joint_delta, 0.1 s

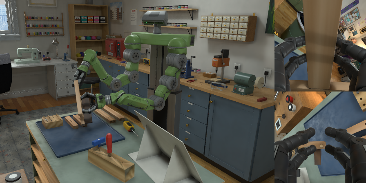R joints 19 2 60 86 148 138 -95, 596 -290 312, 67 11 -73, -57 -56 -61, 16, tips 18 -16 147, 18 16 147, -18 16 146, -18 -16 147. L joints -17 23 5 85 -152 43 -83, 730 -99 251, 77 -63 -11, -31 -51 80, 42, tips 18 30 144, 18 -29 144, -18 -29 144, -18 29 145. Torso joints 706. Base. Camera 1688 1002 747, -78 -56 -28, -58 81 2

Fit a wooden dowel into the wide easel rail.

R499495501500504494503499t500500500i500500500m500500500r500501500 L500502498499501500502485t501452473i502560456m502560455r502439455 T520 B500500500
